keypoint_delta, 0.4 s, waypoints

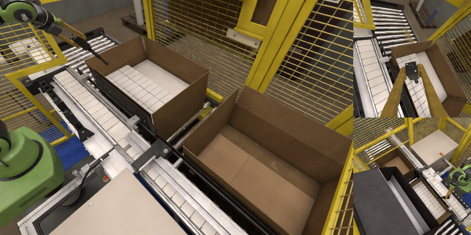R -427 370 710, 12 75 65, 73 -51 45, 29. Camera 1515, 0 79 61, 100 0 0

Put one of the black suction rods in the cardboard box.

R581483571611489462565512435
